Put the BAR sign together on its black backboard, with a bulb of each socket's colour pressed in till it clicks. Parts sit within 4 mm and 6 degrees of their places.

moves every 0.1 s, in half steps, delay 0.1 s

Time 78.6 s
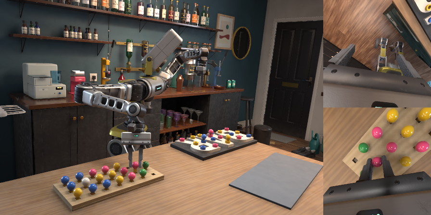C512 R484610488505593463401500487024e419554545 L568555693500600500469500405110e537513757

R523430519500498500500
R543436536500494500500
R560454550500484500500
R566476558502472500500
R574490563502470500500
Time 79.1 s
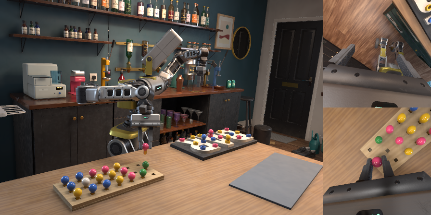C512 R494596497508593463402500479024e422555543 L568555693500600500469500405110e537513757

R581498567500472500500
R585500571500472500500
R585500571500472500500
R583500571500474500500
R583500571500474500500
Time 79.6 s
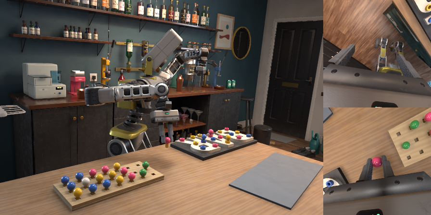C512 R516595515517593467412499453024e433554535 L568555693500600500469500405110e537513757

R583500571502474500500
R583500571502474498500
R583502573500474498500
R583500573500474500500
R583500571500474500500e596500490 Le500500498
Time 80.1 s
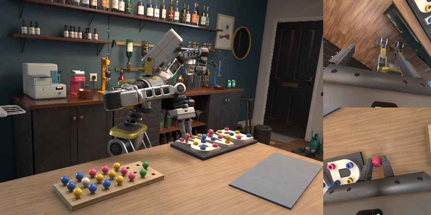C512 R538595535525593472426500433024e455556528 L568555693500600500469500405110e537513757

R583500571500474500500
R583498571500474498500
R583500573500474498500
R583500573500474500500
R581500573500474500500
